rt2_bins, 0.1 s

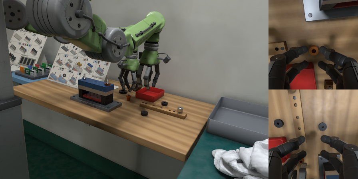R 462 -197 128, -1 1 -100, -100 5 1, 31, tips 18 -24 146, 18 24 147, -18 23 147, -18 -24 146. L 523 -69 70, -1 1 -100, 13 99 1, 22, tips 18 19 147, 18 -19 147, -18 -18 147, -18 19 147. Base. Camera -312 -575 388, 82 47 -32, 51 -86 7

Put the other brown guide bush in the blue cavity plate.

0 134 112 124 128 128 130 192 128 128 128 128 128 128 128 128 128 128 128 128 128 128 128 128 128 128 209 128 128 128 128 128 128 128 128 128 128 128 128 128 128 128
